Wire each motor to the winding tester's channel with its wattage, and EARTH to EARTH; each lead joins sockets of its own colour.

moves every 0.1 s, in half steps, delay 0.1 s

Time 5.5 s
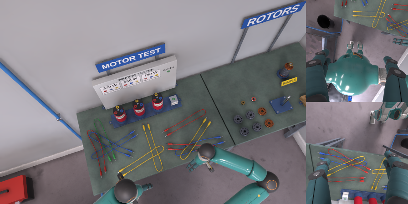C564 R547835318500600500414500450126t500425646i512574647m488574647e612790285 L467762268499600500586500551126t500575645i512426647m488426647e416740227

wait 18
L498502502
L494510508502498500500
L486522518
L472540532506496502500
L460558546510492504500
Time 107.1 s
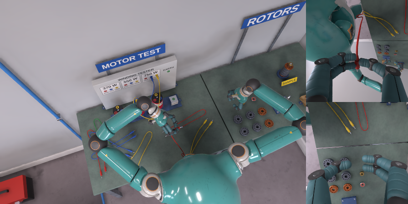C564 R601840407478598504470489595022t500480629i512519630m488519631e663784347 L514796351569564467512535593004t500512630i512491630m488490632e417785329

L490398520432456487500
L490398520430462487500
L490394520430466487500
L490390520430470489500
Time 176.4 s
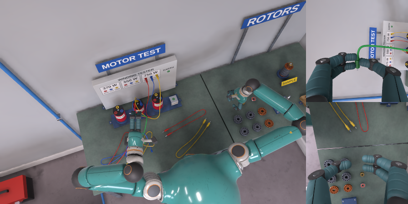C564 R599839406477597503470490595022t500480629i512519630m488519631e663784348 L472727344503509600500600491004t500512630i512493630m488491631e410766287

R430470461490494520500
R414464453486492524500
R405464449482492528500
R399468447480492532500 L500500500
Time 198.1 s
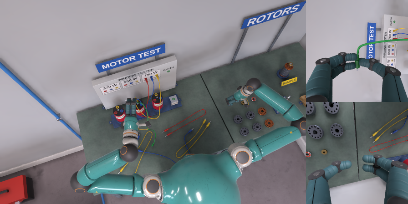C564 R603840407479598504407481470023t500480629i512519630m488519630e664789349 L466739366502509600501600491004t500512630i512493630m488490631e405776285

L516494540498494492500e513482554
L518500542498494492500e515484554
L520504540500494492500e515488550
L520510536500494490500e514492546
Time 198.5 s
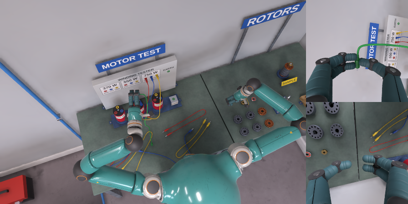C564 R603840407479598504407481470023t500480629i512519630m488519630e664789349 L469738375499510599507599490004t500512630i512493630m488490631e408772297

L522518532500494490500
L522522530500494492500
L524524530500496492500
L524526530500496492500
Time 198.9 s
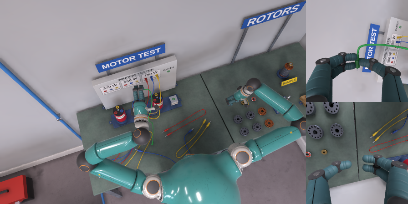C564 R603840407479598504407481470023t500480629i512519630m488519630e664789349 L474743383495511599515598490004t500512630i512493630m488490631e412770308

L524528530500494490500
L524528528498494490500
L528530530500494490500
L530536532500492490500
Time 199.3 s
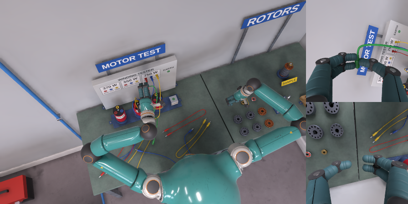C564 R603840407479598504407481470023t500480629i512519630m488519630e664789349 L480749389491511599523597491004t500512630i512493630m488490631e416770318

L536546538500490488500
L542556544500490484500
L549572551500486480500
L555586553500484476500e563516581
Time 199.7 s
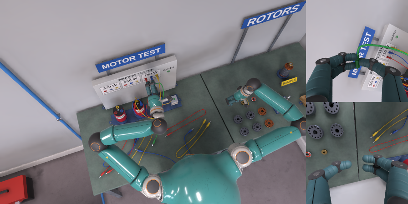C564 R603840407479598504407481470023t500480629i512519630m488519630e664789349 L487759397486513598533594493004t500512630i512493630m488490631e422771328

L559596551502482472500e569504569
L558602545504480472500e571486553
L554608535504478470500e582476545
L546612526504478466500e584482541
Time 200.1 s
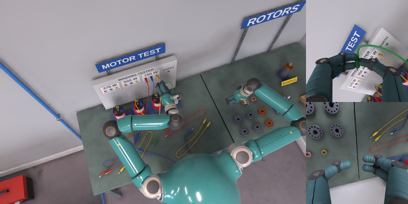C564 R603840407479598504407481470023t500480629i512519630m488519630e664789349 L499781408474514596551586501004t500512630i512493630m488490631e437772343

L536618518506474464500e588492541
L528618510508472462500e594500539
L520618502512468458500e596506535
L514616498516464454500e596518533
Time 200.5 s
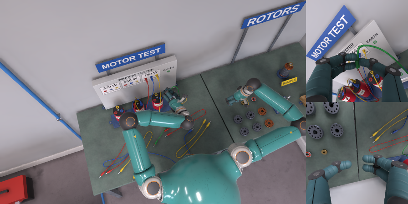C564 R603840407479598504407481470023t500480629i512519630m488519630e664789349 L506806411460517590570569518004t500512630i512493630m488490631e456770352

L514616504520460454500e598534533
L518610518522460454500e596550531
L528606536522462458500e604556523
L537602550522464462500e616554511
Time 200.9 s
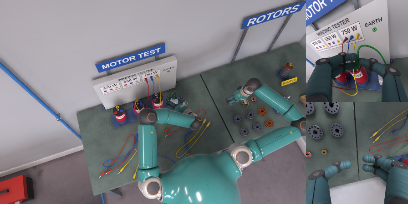C564 R603840407479598504407481470023t500480629i512519630m488519630e664789349 L509831413441520579579538549004t500512630i512493630m488490631e478777359

L541600560522468466500e618562503
L535594564522472472500e592582499
L513590556518478478500e556596503
L494576546512486486500
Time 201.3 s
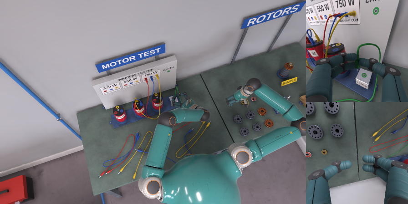C564 R603840407479598504407481470023t500480629i512519630m488519630e664789349 L516854427428522566568508572004t500512630i512493630m488490632e504798361

L486552530506494492500
L488530514
L492514508
L494510504
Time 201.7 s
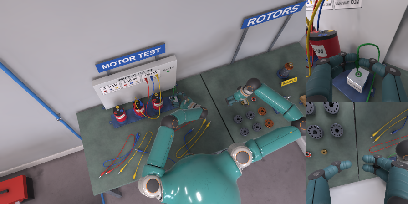C564 R603840407479598504407481470023t500480629i512519630m488519630e664789349 L513862431427522564567504574004t500512630i512493630m488490632e505806361

L496506502
L498502502
hold
hold
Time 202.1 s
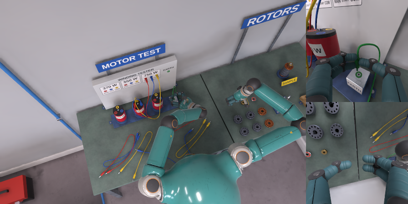C564 R603840407479598504407481470023t500480629i512519630m488519630e664789349 L513863432427522565567504574004t500512630i512493630m488490632e504806361

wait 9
L500502500
hold
hold
hold
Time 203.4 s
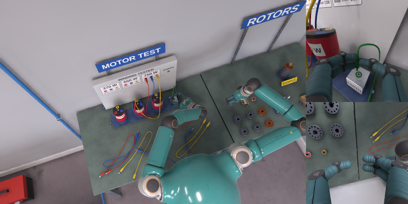C564 R603840407479598504407481470023t500480629i512519630m488519630e664789349 L513863432427522565567504574004t500512630i512493630m488490632e504806361

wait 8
L504504500
L506510500502500502500
L506512500
L504512500
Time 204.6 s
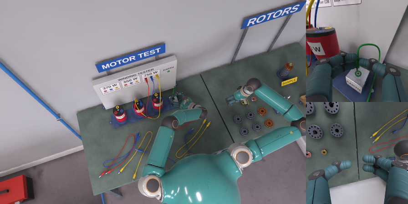C564 R603840407479598504407481470023t500480629i512519630m488519630e664789349 L514864432427522565567504574004t500512630i512493630m488490632e505808361

L502512502
L502514500
L500512500
L500512500
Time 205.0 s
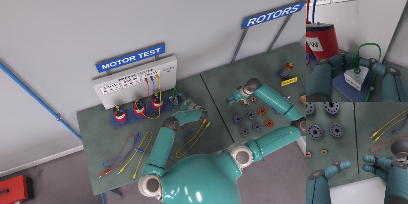C564 R603840407479598504407481470023t500480629i512519630m488519630e664789349 L514867432427521565567504574004t500512630i512493630m488490632e506810360

L500512498
L500512498500500500500
hold
hold
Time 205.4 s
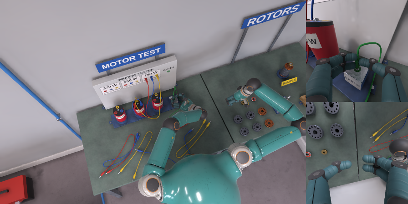C564 R603840407479598504407481470023t500480629i512519630m488519630e664789349 L514869432427521565567504574004t500512630i512493630m488490632e507813360

hold
L500508500
L500512500
L500516498
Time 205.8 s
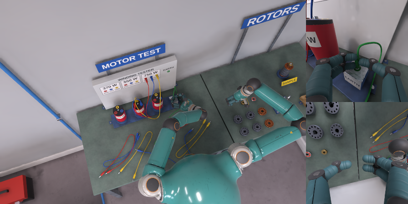C564 R603840407479598504407481470023t500480629i512519630m488519630e664789349 L514869432427521565567504574004t500512630i512493630m488490632e507813360

L500520498
L500520498
L500516498
hold
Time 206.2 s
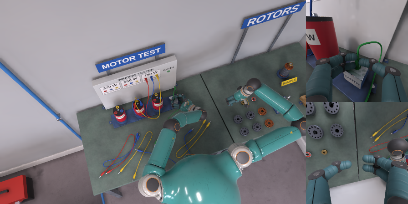C564 R603840407479598504407481470023t500480629i512519630m488519630e664789349 L514870432427520565567503574004t500512630i512493630m488490632e507815360

hold
L500510498
L500504498
L500500498
L500498498
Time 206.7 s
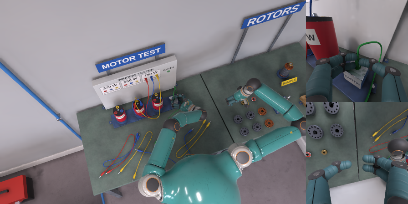C564 R603840407479598504407481470023t500480629i512519630m488519630e664789349 L514870432427521565567504574004t500512630i512493630m488490632e507814360

Li500518488m500521486
hold
hold
hold
L500496498
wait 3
L500498500t500479483i500516490m500519487
L500500498t500488491i500506495m500509493
L502496496t500500497i500495499m500498497
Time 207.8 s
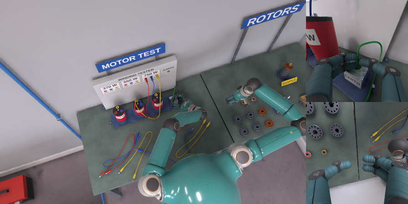C564 R603840407479598504407481470023t500480629i512519630m488519630e664789349 L514870432427521565567504574004t500512631i512493630m488491632e507814360

L506492494t500505500i500491501m500493499
L514486486t500505499i500491500m500493499
R498500498500498500500 L520482480i500495501m500495501
R486504494500494500500 L528474476t500505500i500495500m500495500
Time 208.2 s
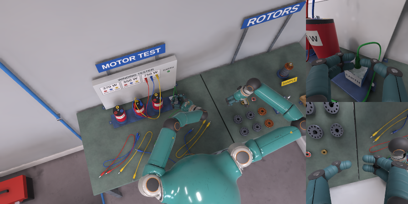C564 R603840407479598504407481470023t500480629i512519630m488519630e664789349 L516869431427521565567504574013t500516630i512486630m488486630e508812360

R470508488500488498500 L528464470500500498500t500503500
R446512477502476496500 L506458460500500488500
R422518469504464496500 L475456450502500474500e446410513
R404522463504454496500 L439462439502498464500e416392511
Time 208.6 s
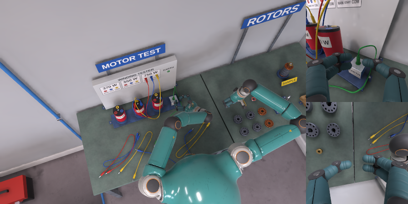C564 R594842404480598502411483457023t500480629i512519630m488519630e661786354 L519861422428525565567500574022t500520629i512481630m488481630e503798361

R396524461504448496500 L415472433500496458500
R396524461504444496500e437462571 L405478433498494452500
R396524461504442498500e423460573 L403478435497490450500
R398524461502440498500e415464573 L401480439495486446500
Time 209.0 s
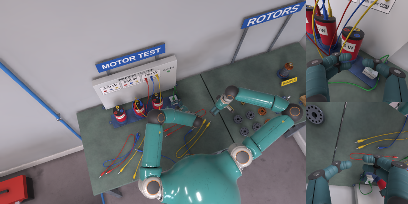C564 R572847395484599498435488425023t500480629i512519630m488519630e647778370 L502855408439547564562478575022t500520629i512481630m488481630e475780360

R400526459502438498500e407472571 L401480445495484444500
R400524459502438500500e399480567 L398476453493482442500
R400524457502436500500e391488563 L396474457491480444500
R402524457500436502500e389494555 L394474457489480448500e337506380
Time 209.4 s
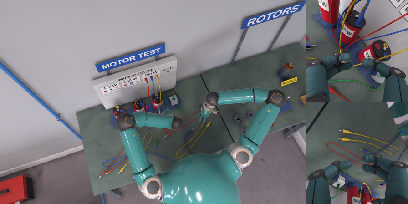C564 R552852387487599493470490405023t500480629i512519630m488519630e631774381 L484852397455569556543462582022t500520629i512481630m488481630e446774350

R404524457500436502500e388502547 L394476455486480452500e357516367
R402524459500436504500e386510539 L397476449486478456500e383514357
R402524459498438504500e384518531 L399476441484478458500e410516353
R402524459498438504500e384526523 L403480435482478462500e429520355
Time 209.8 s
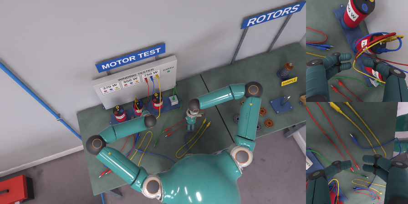C564 R528859376492599487524490404023t500480629i512519630m488519630e599775393 L459846385479588542511460591022t500520629i512481630m488481630e411777313

R398524459498438504500e384530515 L407482429484478466500e451522361
R398526459496440506500e384536507 L417488417482480468500e467524368
R396526459496444506500e386542497 L427490409482480468500
R396526459496446508500e390546489 L429490413480480470500
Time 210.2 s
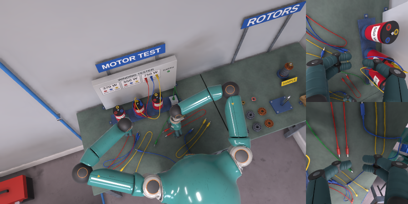C564 R508863368496598482561489421023t500480629i512519630m488519630e580781395 L443843371496595530489470595022t500520629i512481630m488481630e404781291

R400530457496448508500e396548481 L427490421480482474500
R416540467498456508500e416546479 L433490439482486480500
R440552475498466506500 L442492455486490486500
R468546488498482504500 L458492472492494494500
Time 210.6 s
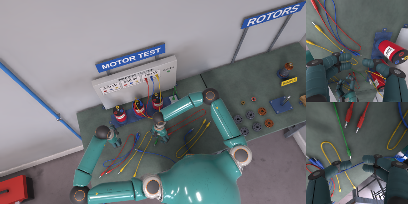C564 R487870359498598479586490450023t500480629i512519630m488519630e557791391 L428841354513598518472486595022t500520629i512481630m488481630e403786270

R488530498 L474494482
R498518500 L488498490
R500510500 L496500498500500500500
hold
